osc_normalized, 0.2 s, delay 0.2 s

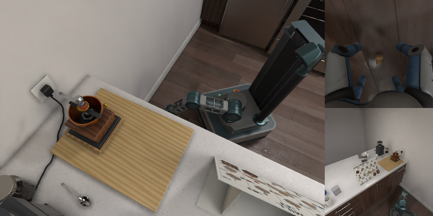R 562 -65 74, 0 0 -100, -98 21 0, 123, tips 0 -70 157, 72 0 158, 0 72 158, -72 0 158. Base. Camera 790 640 1699, -13 -48 -87, -97 25 1

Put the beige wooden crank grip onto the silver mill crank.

[0.003, -0.004, -0.037, 0.004, 0.004, -0.013, -0.08, 0.000, 0.049, -0.001, -0.045, 0.000, -0.001, 0.000, -0.045, 0.000, 0.045, 0.000, -0.001, 0.000, 0.000, 0.000]
